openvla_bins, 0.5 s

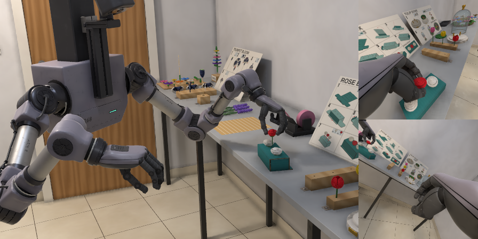R -69 154 1012, 48 83 28, 87 -48 -7, 19, tips 15 30 124, 22 64 125, 5 64 126, -12 64 122, -32 65 109. L 339 44 1544, -5 99 -9, -95 -2 31, 26, tips 15 -25 124, 22 -66 125, 5 -66 125, -12 -42 57, -28 -40 52. Base. Camera 1419, -6 -96 -28

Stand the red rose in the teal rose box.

128 128 128 128 128 128 51 128 128 128 128 128 128 128 128 128 128 128 128 128 128 128 129 133 129 127 127 128 29 128 128 128 128 128 128 128 128 128 128 128 128 128 128 128 128 128 128
